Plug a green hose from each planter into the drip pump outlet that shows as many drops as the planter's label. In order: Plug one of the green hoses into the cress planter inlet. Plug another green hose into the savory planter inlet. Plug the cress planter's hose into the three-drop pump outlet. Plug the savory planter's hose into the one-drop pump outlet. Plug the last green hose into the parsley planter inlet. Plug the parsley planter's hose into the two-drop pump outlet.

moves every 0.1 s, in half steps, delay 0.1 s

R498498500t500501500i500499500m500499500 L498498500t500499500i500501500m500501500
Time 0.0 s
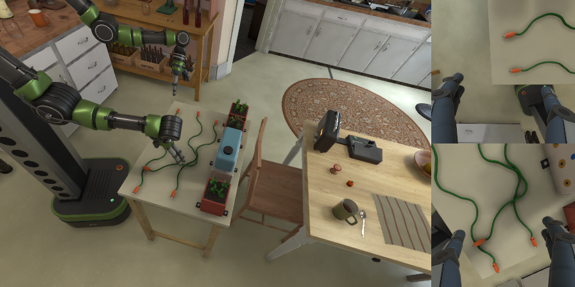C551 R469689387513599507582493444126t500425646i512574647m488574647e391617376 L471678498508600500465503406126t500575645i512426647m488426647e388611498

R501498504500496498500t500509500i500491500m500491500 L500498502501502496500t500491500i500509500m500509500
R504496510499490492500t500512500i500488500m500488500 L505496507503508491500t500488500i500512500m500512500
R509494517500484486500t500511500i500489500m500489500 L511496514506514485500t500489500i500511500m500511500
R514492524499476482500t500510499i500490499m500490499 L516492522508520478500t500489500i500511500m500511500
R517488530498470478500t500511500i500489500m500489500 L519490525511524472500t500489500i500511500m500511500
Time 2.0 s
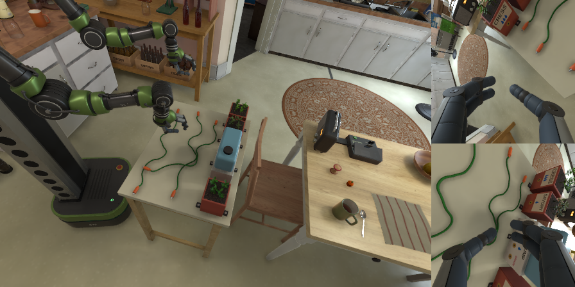C551 R479676416549582530577443530024t500480644i512521646m488521646e381621385 L483663514569572503432566468018t500516642i512481645m488481645e373620497

R489472544488454480500t500497501 L488466514530540483500t500508503i500495502m500495502
R487472545488454480500i500502501m500502501 L486466513530540485500t500506502
R483472543488454480500 L482466511530540487500
R481472542488454480500 L478466512533540488500t500503501
R480472540486454480500 L476466512533540490500
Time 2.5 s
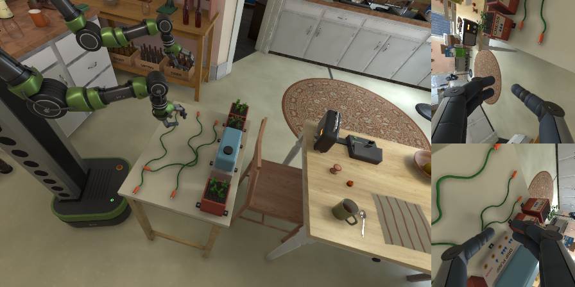C551 R477671425549578540554438556029t500477645i512523647m488523647e377623387 L481657517576565496435576501028t500523645i512478646m488478646e368622497

R478472538485454482500 L474468513533540492500
R476472539485454482500 L472470513534538494500
R476472537483454483500 L468472514534538494500
R474474535483454483500 L464472512534538496500
R473472533483454483500 L462472513536538498500
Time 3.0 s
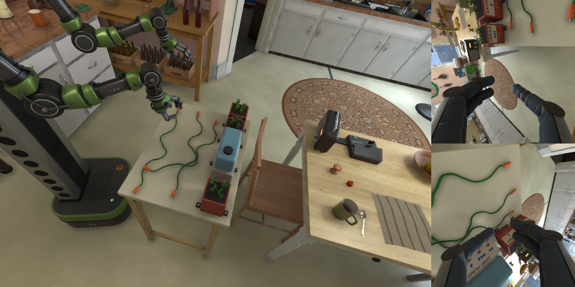C551 R473666433544577546526440575029t500477645i512523647m488523647e373624388 L476651520577563489444575535029t500523645i512477646m488477646e363624496

R471472529481456483500 L458472513537538502500
R468472528481456483500 L456474516537536502500
R470472525479456483500 L454474516537536504500
R470472523479456483500 L452476518538534506500
R469472522477456484500 L448474519538534508500
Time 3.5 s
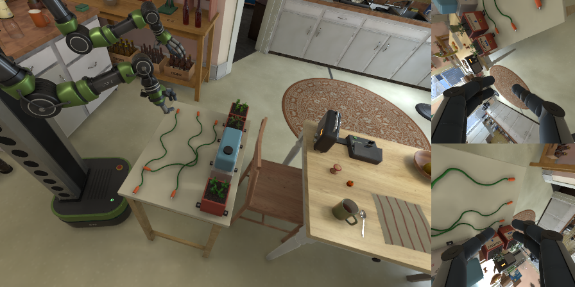C551 R467660439538578549494449586029t500477645i512523647m488523647e369625389 L468646523573566486457562565029t500523645i512477646m488477646e357626494

R467474520477456484500 L445476522538534510500
R467474518475458484500 L443474522540532511500
R466472514475458482500 L441476524541532513500
R468470512475460482500 L439474525539530516500
R467470510473460482500 L436474527540530518500
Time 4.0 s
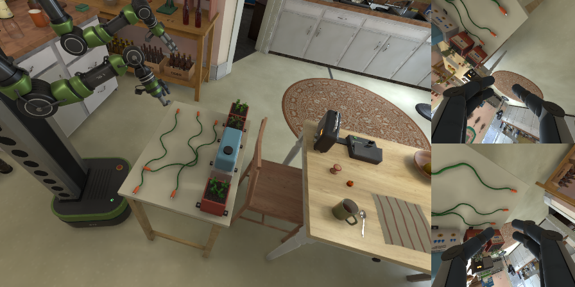C551 R461655443533582546463466587029t500477645i512523647m488523647e365626389 L457641528565575489471538587029t500523645i512477646m488477646e351627493

R467470508471460485500 L434474528540528520500
R468468505471460485500 L430472530540526520500
R468468501469462485500 L428472533540526522500
R467466499469462483500 L425470533541524523500
R469466497469464483500 L423468534539522526500
